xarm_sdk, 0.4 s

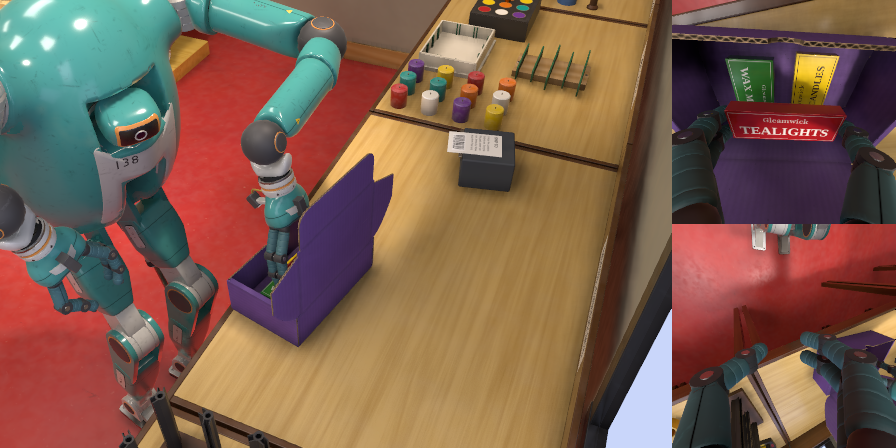R 346 -282 140, 11 37 -92, -5 93 36, 36, tips 0 -27 145, 12 26 147, -12 26 146. L 531 4 77, 30 1 -95, 0 100 1, 117, tips 0 69 146, 12 -65 148, -12 -65 147. Base. Camera 1057 -641 933, -42 60 -68, 82 57 -1
right.set_servo_cartesian([345.6, -281.5, 139.9, 158.5, 6.6, -179.6])
right.set_gripper_position(240)
right.move_thumb(0.0, -27.1, 145.5)
right.move_index(11.5, 25.8, 146.8)
right.move_middle(-11.5, 25.5, 146.5)
left.set_servo_cartesian([530.5, 4.1, 77.2, 179.6, 17.6, 179.7])
left.set_gripper_position(790)
left.move_thumb(0.0, 69.2, 146.2)
left.move_index(11.5, -65.1, 147.5)
left.move_middle(-11.5, -65.1, 147.1)
base.move(0.0, 0.0, 0.0)

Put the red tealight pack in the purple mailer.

right.set_servo_cartesian([345.5, -281.7, 140.1, 158.5, 6.7, -179.6])
right.set_gripper_position(242)
right.move_thumb(0.0, -27.0, 145.5)
right.move_index(11.5, 25.9, 146.9)
right.move_middle(-11.5, 25.9, 146.5)
left.set_servo_cartesian([530.8, 3.6, 49.1, 179.6, 17.6, 179.7])
left.set_gripper_position(690)
left.move_thumb(0.0, 61.2, 148.4)
left.move_index(11.5, -58.1, 149.1)
left.move_middle(-11.5, -57.5, 148.9)
